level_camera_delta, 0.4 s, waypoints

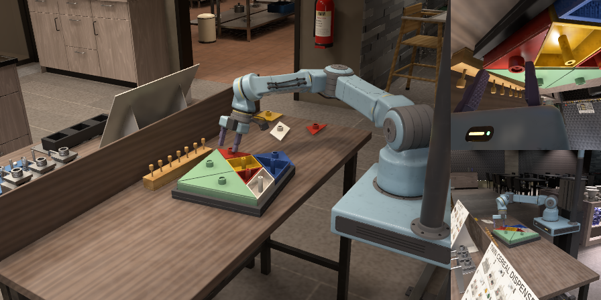R -1 655 1474, -27 94 -21, 62 0 -78, 61. Base. Camera 1530, -2 41 91, 100 4 0

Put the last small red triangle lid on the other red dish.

R534477532503513497500 B500500500
